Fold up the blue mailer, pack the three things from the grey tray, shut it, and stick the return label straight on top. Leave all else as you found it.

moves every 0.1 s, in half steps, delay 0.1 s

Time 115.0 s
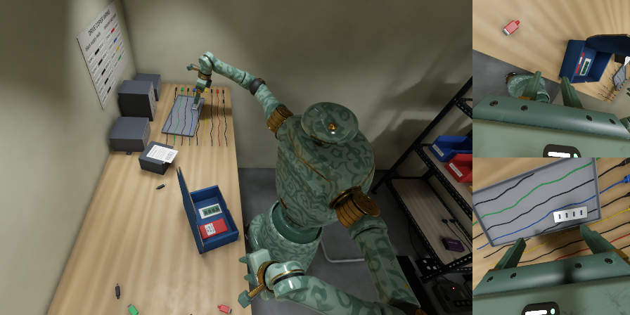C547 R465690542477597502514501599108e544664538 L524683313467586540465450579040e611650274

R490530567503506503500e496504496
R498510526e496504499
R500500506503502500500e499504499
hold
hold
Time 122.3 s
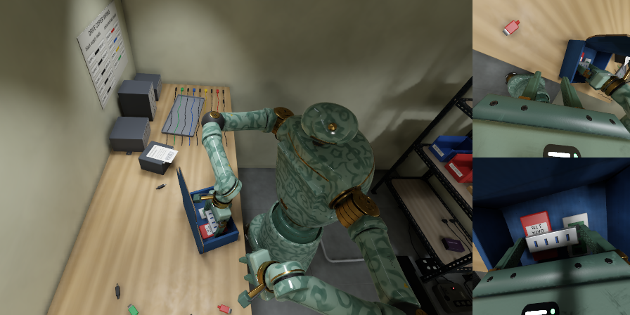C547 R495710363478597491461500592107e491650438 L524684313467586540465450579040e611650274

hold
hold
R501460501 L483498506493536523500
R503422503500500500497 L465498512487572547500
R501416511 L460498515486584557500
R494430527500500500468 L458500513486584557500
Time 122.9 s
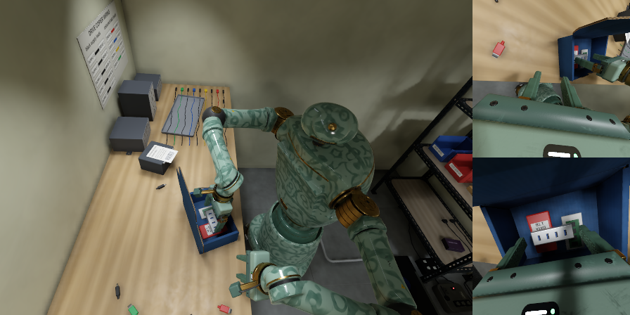C547 R496699363478597490461500592104e492645439 L519683314463580547506452587040e609651274

R480452560 L458500513486584557500e466512502
R467470592500500500465 L458498513486584557500e455508505
R461484614500500503500 L458496513484584559500e447510508
R463490612 L462498514487578556500
R478496572 L478500510493550534500
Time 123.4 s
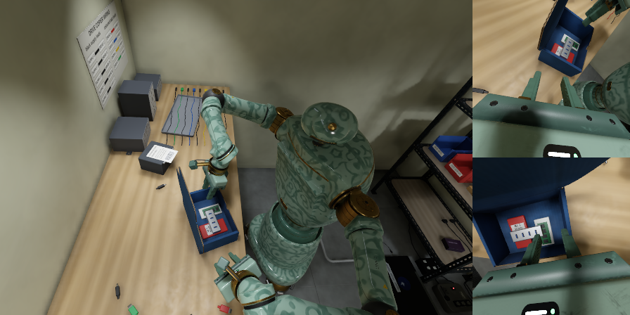C547 R489689385476596489460500592040e490638459 L508683317468568566584488553040e598654275

R491500524
hold
L503500500499500501500
hold
L500498500
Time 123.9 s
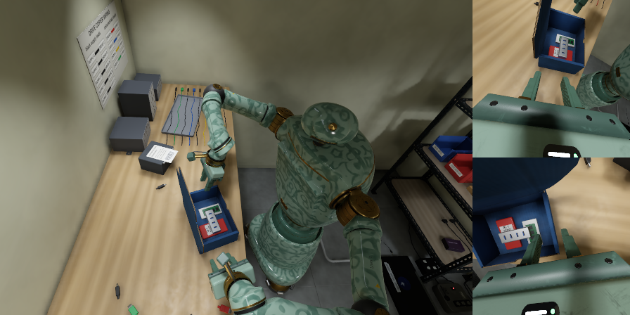C547 R487689391476597490461500592040e490638468 L506683318471567569592498540040e593655276

L501498499
R501514501500500500495
R500542503
R500562503500500500490 L478500494504500501500
R501568501 L442500480513500506500
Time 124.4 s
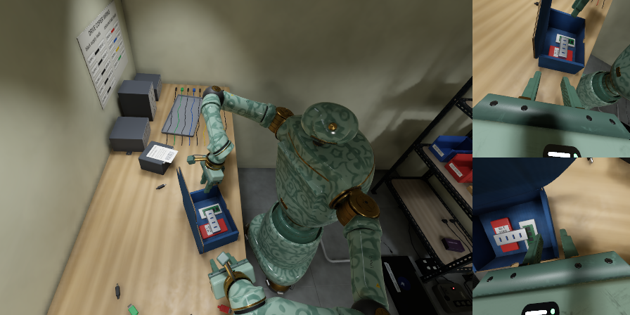C547 R487697391476597490461499592030e489643468 L504683317471566569592498540040e591656277

R501552501 L420500475519500512500
R501524501 L416500480519498512500
R501504501497500500478 L429500503516498509500
L448498534
R501498501500500500497 L475498545
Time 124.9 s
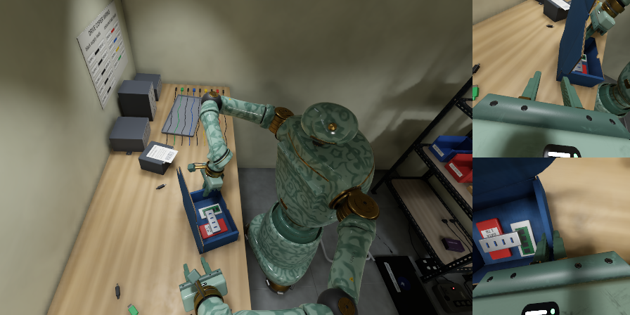C547 R487704391476597489461500592009e488647468 L486684315466553578592500540040e576660283

L505498537
L525498526499500501503
L531498528
L529498537500500500509
L522498547e519498491
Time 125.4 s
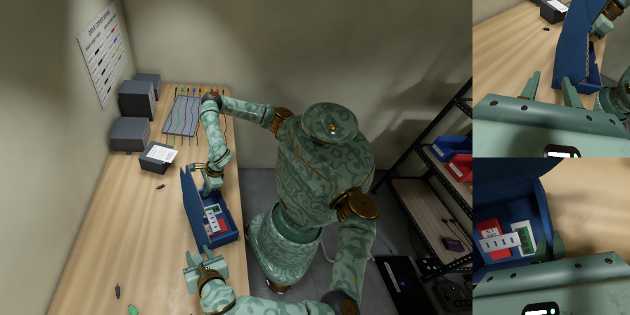C547 R487704391476597490460500592009e488647468 L488683325466553577592501540052e578661282

L511498553503500500504e506496497
L498500558
L493500558500500500495
L490498556
L484498550500500500485
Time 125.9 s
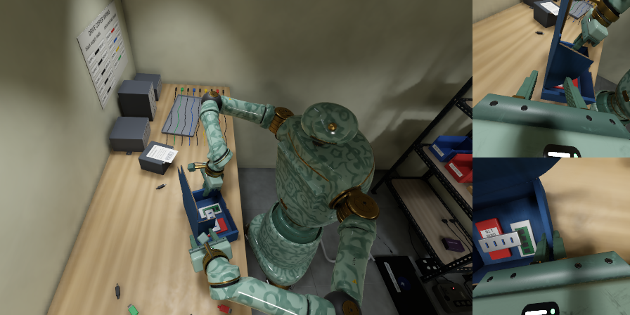C547 R486704391476597490461500592009e488647468 L490683338466553578592500540051e579661281

L479500541
L479500529500500500488
L481500515
R503498500500498500526 L487498505500498500475
hold
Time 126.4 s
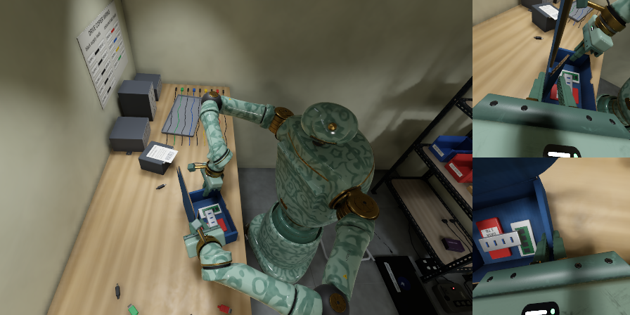C547 R487704391476597490461500592009e488647468 L484683346466553578592500540012e572661285

hold
R500498500
R499476501500500500504
R496438504
R482422519482500484500
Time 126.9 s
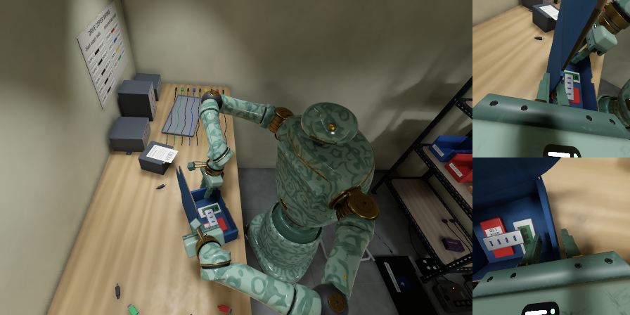C547 R486700391476597490460500592039e488646468 L484683346466553578592500540008e572661285

R461432546451498458500
R445450555436478461500
R445468542439450493500
R454478521446428524500
R457484509450418541500
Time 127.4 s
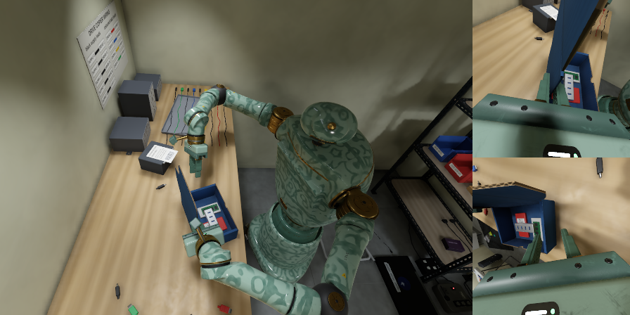C547 R475686401502585447441544568039e494654495 L484683347466553577591500540008e572661285

R456488506450416546500
R459490506450418549500
R461490505453420549500
R462490503454420547500
R459492498459432542500
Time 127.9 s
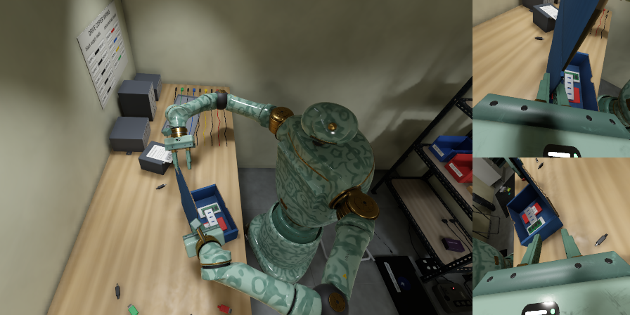C547 R464682403523560423403518486039e497664501 L484683346466553577591500540008e572661285

R448496483476462524500
R442498469
R450498460500498503500
R468500455
R492500449
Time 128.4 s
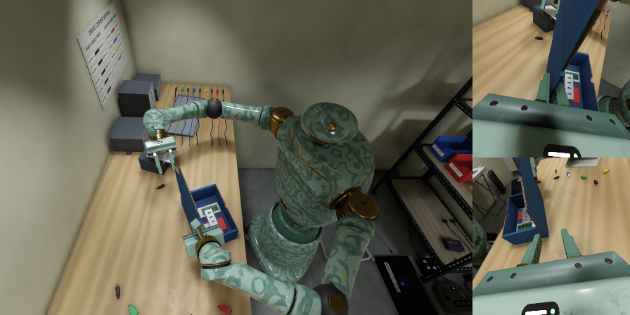C547 R450681396534552422408500460039e490665483 L484683346466553577591500540008e572661285

R513500453
R527498476
R535498497501502501503
R541498505
R547498499500500500512
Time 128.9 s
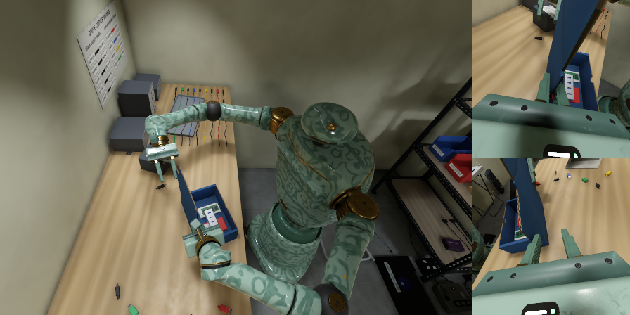C547 R455681389533553422408500461042e489666480 L484683346466553578592500540008e572661285

R550498486
R548498474499500499504
R542498465
R538498459500500500494
R535500456e495498479
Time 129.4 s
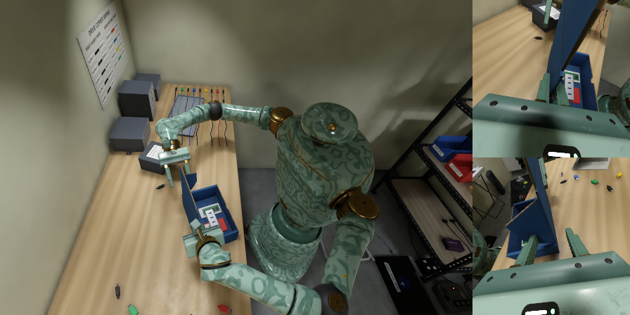C547 R467681383533553422408500461056e490668484 L484683346467553578592500540008e572660285

R529500456500500500485e495496479
R519498458
R510498463499500501488
R500498473
R495500485500500500475
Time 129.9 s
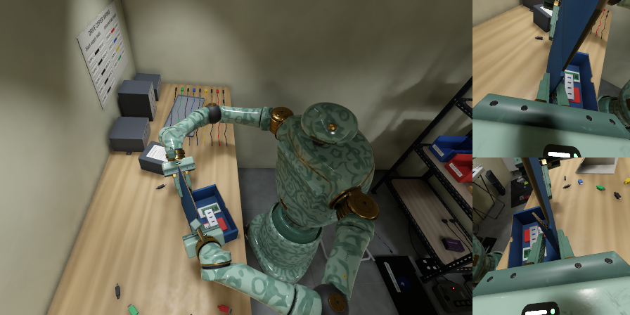C547 R472681372533553422408500460025e488668476 L484683346466553577591500541008e572660285

hold
hold
L502498504501500501500
hold
hold
L507498493500500500529
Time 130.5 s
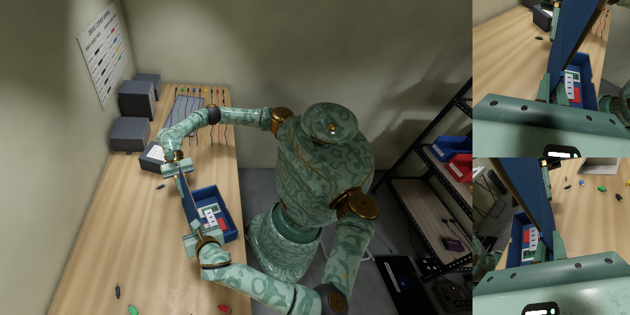C547 R472681371535553423409500459009e488668475 L484683346466553577592500540008e572661285

L512498478500500500540
L522496455501500501521
L530492438501500501492
L528474431
L518452435497500497487
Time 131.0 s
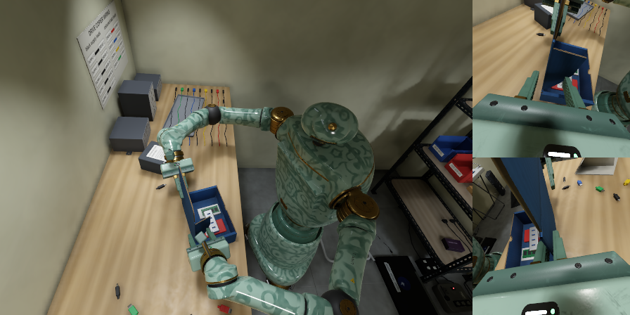C547 R471681371533553422408500460008e488668475 L489682335466553578592501540041e577661282

R503500500497500503500 L492428455484500491500
R504500501497500506500 L468412476470500486495
L454404491461500483500
R501498501499500501500 L455404499460500485500
L462428533457496496500
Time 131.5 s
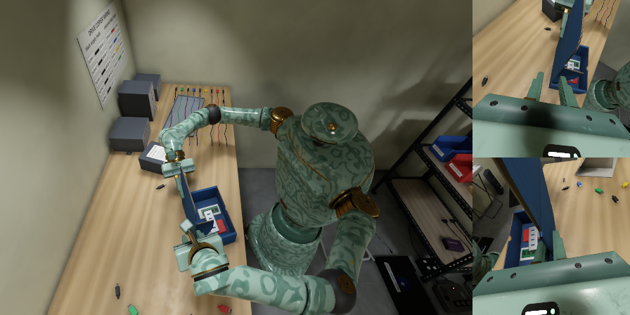C547 R472681371532553422408497460008e488668476 L483661326472572564592500540030e570643289

L469454567454494509500
R501498501 L473466581454494515500
L475470580457496515500
L492482568469496507500e492454544
L511498553480496498503
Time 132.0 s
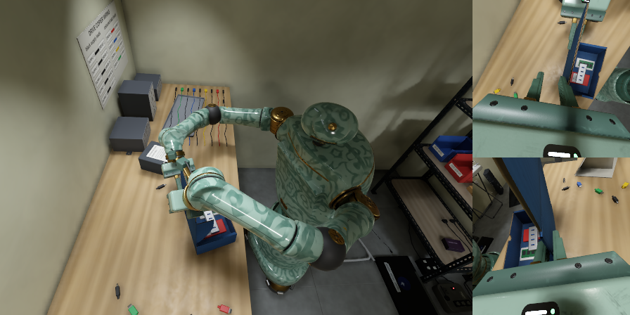C547 R472681371532553421408496460008e488668476 L475650345464589528589524539030e560623308

L526508546484496491500
L530516547482496484510
L526528548479494475500
L519546550477494468505
R497496497500506497500 L506556546479496467500
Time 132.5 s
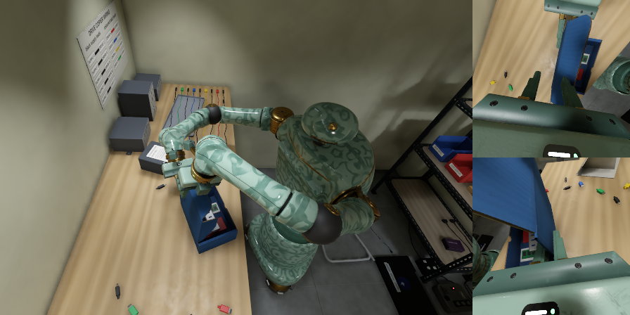C547 R472682372533553422409495459010e488668476 L481654355476596511590518539045e558617316

R498496496 L498556541483496468500
L496546531490498475500
L498530520498498482495
L502514510
L502506504500500497500
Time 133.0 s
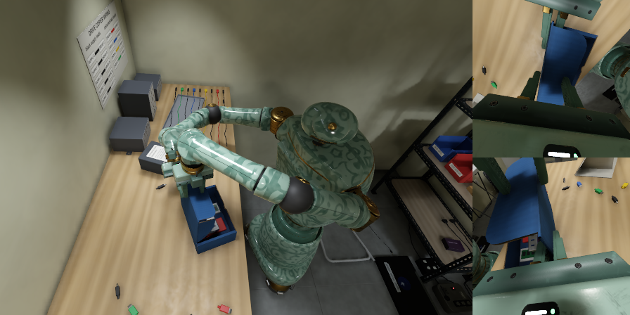C547 R472681372532553421408496460009e488668476 L481664363500600500592500540041e548620336

hold
R500498500500502497531
R495498514
R485500535500502500517 L499504501501500501500
R472504561
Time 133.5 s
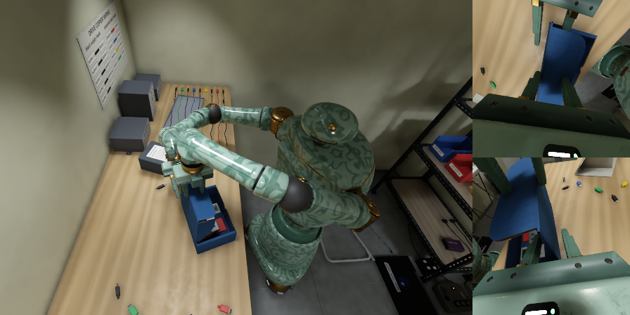C547 R471681374532553421408497460043e489668477 L481665363500600499592500540041e547620337

R461512575500498500470 L500504500501500499495
R453534560506482500500 L506508503503500497500
R450554531510466498460 L516514506503500497500
R471560490510464498486 L530524511497500506500
R497558462506472500500 L542530516492500517500
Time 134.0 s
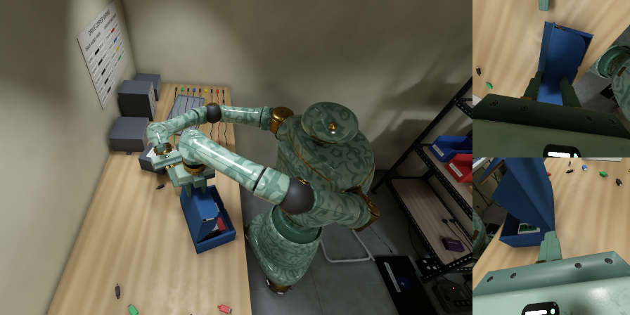C547 R460690387544556429416499446000e489668478 L484666364501600500591499540037e548620336

R520552448504484501500 L550534519490500523500
R531546445 L552538520490500526500
R532538450 L545544519489502527500
R529528462 L538546515487502529500
R520514478 L532548513484500532500
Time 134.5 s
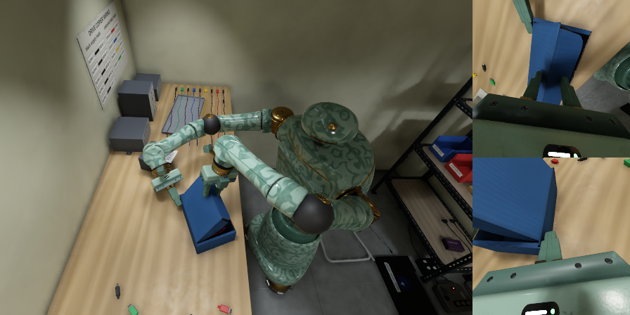C547 R465702374551557436421500438000e488672461 L496676370477597490589525539038e555617322

L525548512486500533503
L519546509490502526500
L513544506492502517503
R504502498 L509544502495500512500
L506540503496500510509
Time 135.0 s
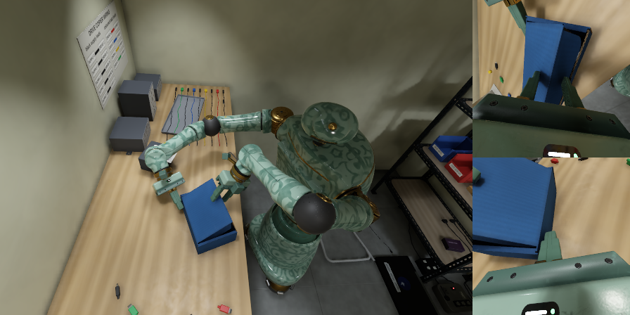C547 R466704372550557435421500439000e488673461 L502688372454587480579550535044e556616322

L509538502496500507500
L512540505499500499509
L519546506510502474500
L520528508521500457500
L519518506521500454497
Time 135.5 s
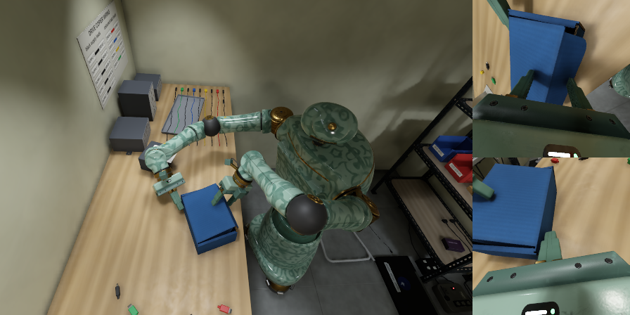C547 R466704372551557436421500438000e488673461 L505696374459590482582544536065e553620323

L512514505518500462500
L504512504510500480500
L501514501
L501516501500500497500
L501520501
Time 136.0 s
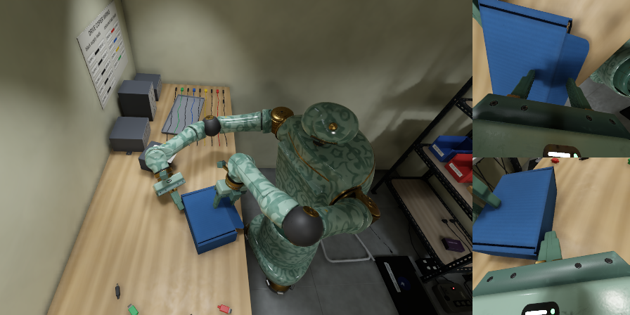C547 R467704372550558436421500438000e488673461 L507699374479597491589523539063e551626318

hold
hold
L503506500
L504496501
L516496512
